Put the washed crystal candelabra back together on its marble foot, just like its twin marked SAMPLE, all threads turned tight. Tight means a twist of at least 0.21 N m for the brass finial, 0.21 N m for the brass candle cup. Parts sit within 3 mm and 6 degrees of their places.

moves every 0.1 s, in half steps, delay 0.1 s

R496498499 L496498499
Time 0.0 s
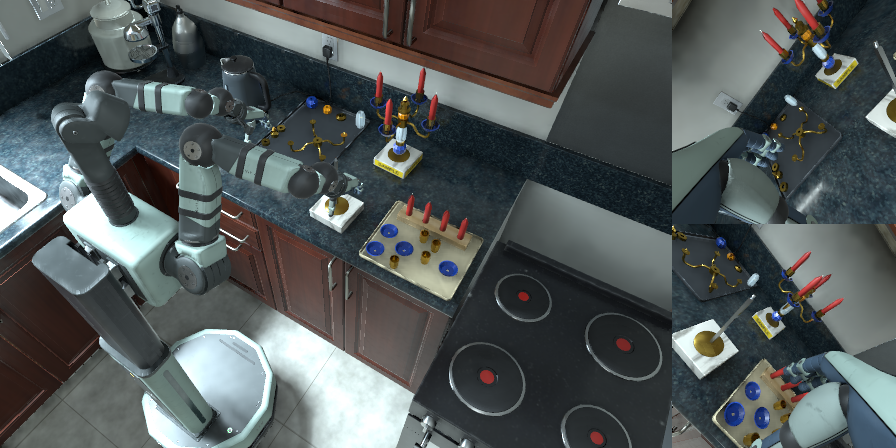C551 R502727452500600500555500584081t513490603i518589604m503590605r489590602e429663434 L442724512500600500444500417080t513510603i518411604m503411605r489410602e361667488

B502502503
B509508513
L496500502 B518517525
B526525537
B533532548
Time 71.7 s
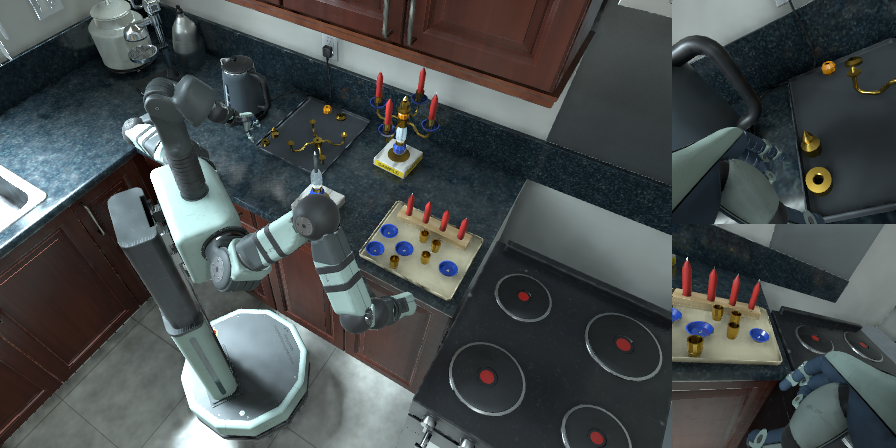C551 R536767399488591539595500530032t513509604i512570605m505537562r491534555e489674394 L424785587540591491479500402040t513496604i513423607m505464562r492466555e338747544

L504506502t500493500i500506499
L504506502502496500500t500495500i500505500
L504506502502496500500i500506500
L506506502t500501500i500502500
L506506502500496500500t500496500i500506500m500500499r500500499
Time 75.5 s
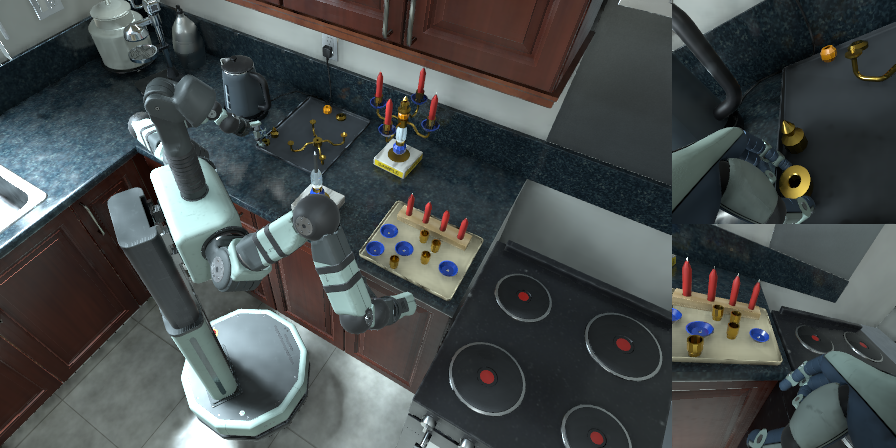C551 R536767399488591539595500530032t513509604i512570605m505537562r491534555e489674394 L431797589540591494485500401018t513482605i513440605m505463563r492466556e342745549

Lt500499500i500502500
Lt500495499i501506499m500500499r500500499
Lt500491498i501510498m500500497r500500497
Lt500490498
Lt500489498i501511497m500500497
Lm500500497r500500498
Lr500500498
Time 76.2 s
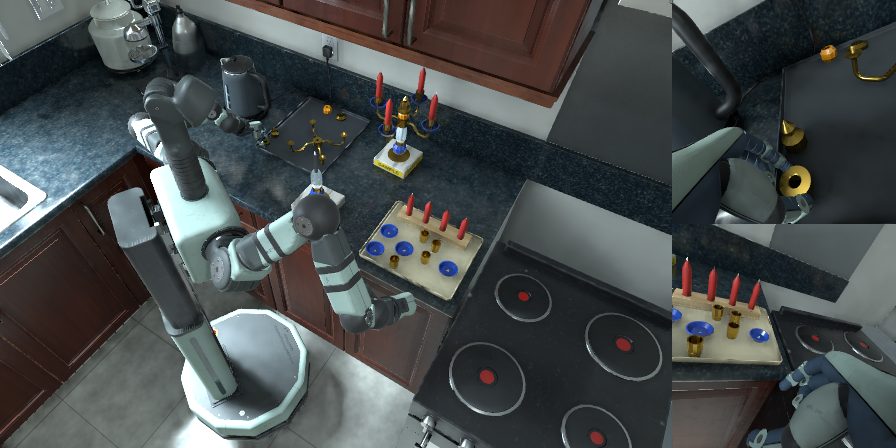C551 R536767399488591539595500530032t513509604i512570605m505537562r491534555e489674394 L431797589540591494485500401015t513480605i513442605m505463559r492466553e342745549

Lm500500497r500500498
hold
Lm500500497r500500498
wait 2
L498496500m500499498r500499498
L500490500
L500480498t501491498i501509498
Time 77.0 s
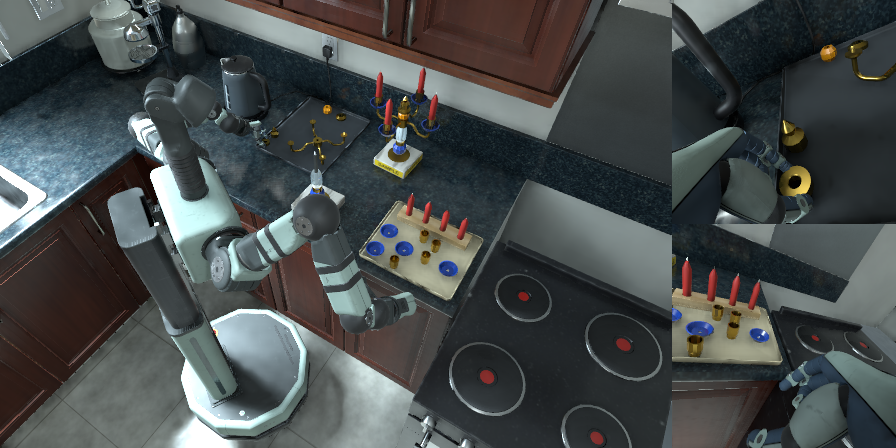C551 R536767399488591539595500530032t513509604i512570605m505537562r491534555e489674394 L431796589540591494485500401015t513480605i513442605m505463553r492466548e342745549

L502470494t501494499i501506499r500499499
L512456481500510498500t501495499i500505499m500500502r500499501
L527446464500522498500m500501503r500500502
L541442447500532500500
L547440438500536500500m500500502
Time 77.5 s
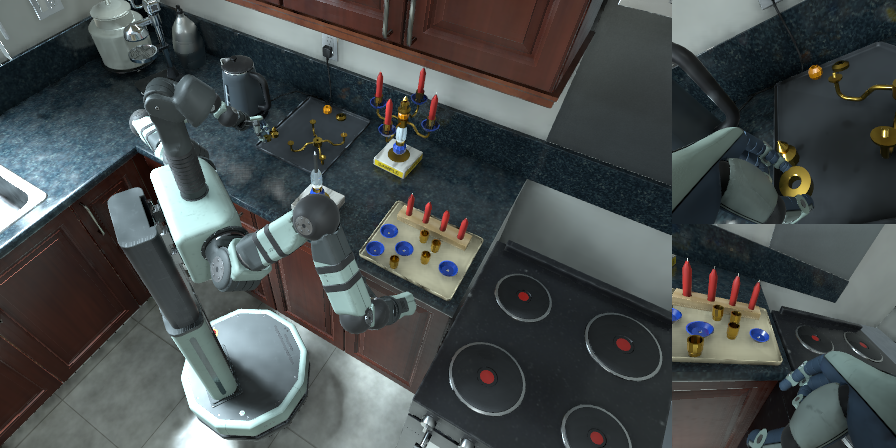C551 R536767399488591539595500530032t513509604i512570605m505537562r491534555e489674394 L435786584540591490475500403016t513481605i512441605m505463555r492465549e343743550

L550440434500538500500
L550440432500538500500i501506499m500500501r500500501
L550440432500538500500
L550440432500540500500
L550440432498540500500
